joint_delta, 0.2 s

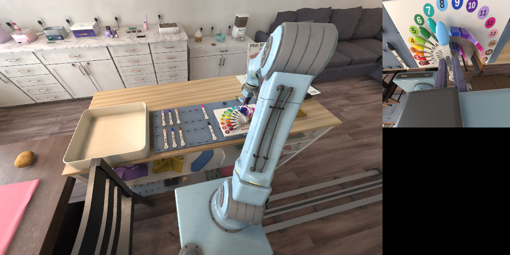R joints 23 24 -5 103 -14 62 -54, 488 -221 138, 0 0 -100, 13 -99 0, 11. Torso joints 427. Camera 14 169 608, 61 -13 -78, -20 -98 0

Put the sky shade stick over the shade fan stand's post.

R501507500497502495501489
